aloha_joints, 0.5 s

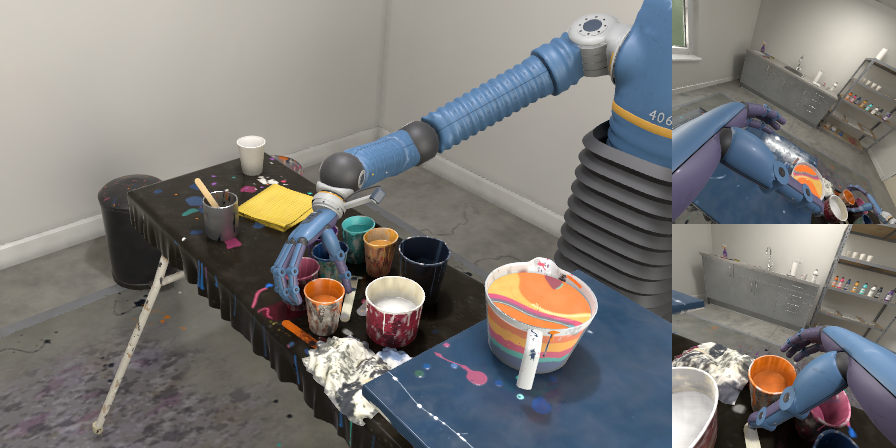R joints 68 23 -43 71 -131 50 -140, 1038 -107 77, 21 53 -82, 97 -5 22, 103, tips 15 -17 141, 23 101 142, 6 100 142, -10 101 137. L joints 63 54 -1 119 61 -87 97, 686 412 513, 57 -72 -40, -77 -63 5, 116, tips 15 27 139, 23 -111 142, 6 -111 142, -11 -111 137. Torso joints 233. Camera 1628 626 809, -55 -65 -53, -78 63 3
[1.091, 0.941, -0.015, 2.073, 1.067, -1.520, 1.689, 1.00, 0.015, 0.027, 0.139, 0.023, -0.111, 0.142, 0.006, -0.111, 0.142, -0.011, -0.111, 0.137, 1.184, 0.404, -0.746, 1.239, -2.294, 0.864, -2.440, 0.89, 0.015, -0.017, 0.141, 0.023, 0.101, 0.142, 0.006, 0.100, 0.142, -0.010, 0.101, 0.137, 0.233]

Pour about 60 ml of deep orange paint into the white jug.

[1.090, 0.941, -0.015, 2.073, 1.067, -1.520, 1.689, 1.00, 0.015, 0.027, 0.139, 0.023, -0.111, 0.142, 0.006, -0.111, 0.142, -0.011, -0.111, 0.137, 1.160, 0.392, -0.761, 1.226, -2.312, 0.827, -2.432, 0.88, 0.015, -0.016, 0.141, 0.023, 0.100, 0.142, 0.006, 0.099, 0.142, -0.010, 0.100, 0.137, 0.234]
